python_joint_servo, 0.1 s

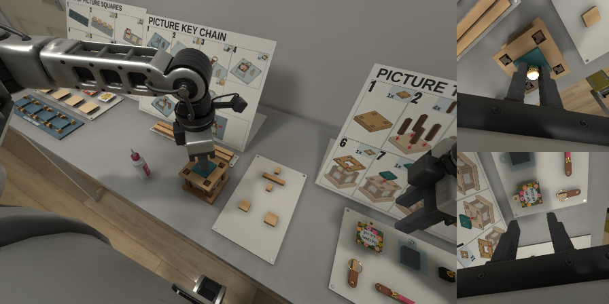R joints 72 50 -69 123 -96 102 -15, 360 -175 141, 0 1 -100, -100 8 0, 40. L joints 82 58 -91 128 -98 86 -165, 341 203 96, 0 0 -100, -81 -59 0, 18. Torso joints 382. Base. Head 25 50. Camera 110 32 464, 58 27 -77, 42 -91 0
right.servo_j([1.257, 0.865, -1.211, 2.151, -1.674, 1.774, -0.254])
right.gripper.move(0.040)
left.servo_j([1.434, 1.019, -1.589, 2.227, -1.712, 1.509, -2.872])
left.gripper.move(0.018)
torso.move(0.382)
base.move(0.000, 0.000, 0.000)
head.move(0.436, 0.874)

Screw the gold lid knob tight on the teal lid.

left.servo_j([1.433, 1.019, -1.591, 2.227, -1.714, 1.507, -2.914])
left.gripper.move(0.012)
head.move(0.435, 0.874)
